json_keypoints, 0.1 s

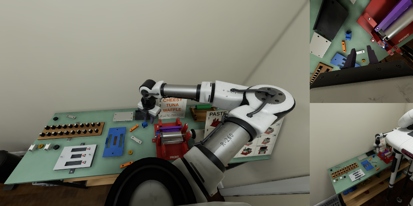R 591 1 147, -5 4 -100, -59 -81 0, 33. Base. Camera 250 -7 656, 68 -5 -73, -8 -100 0
{"arm": {"points": [597.0, -3.1, 266.4, 606.3, 22.7, 146.6, 575.1, -19.9, 146.7]}, "base": [0.0, 0.0, 0.000]}

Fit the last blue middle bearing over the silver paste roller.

{"arm": {"points": [622.6, 22.2, 239.7, 641.9, 40.4, 119.7, 600.2, 8.1, 119.7]}}
